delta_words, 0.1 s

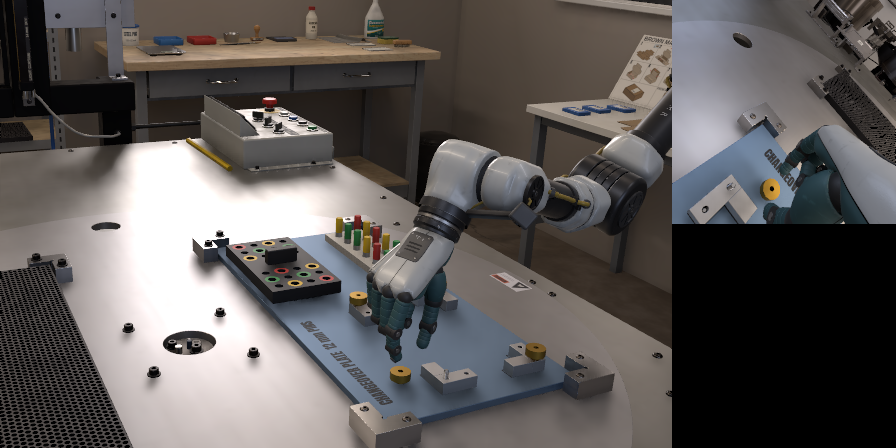R 107 473 916, 0 100 0, -70 0 -72, 20, tips 15 22 125, 15 72 125, 6 43 74, -10 40 66, -21 39 60. Base. Camera 533, 1 33 94, 100 -4 0

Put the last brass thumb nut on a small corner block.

R left 11 down 14 near 3 ccw 1t500500500i500500500m500500500r500501500l500501500 B500500500
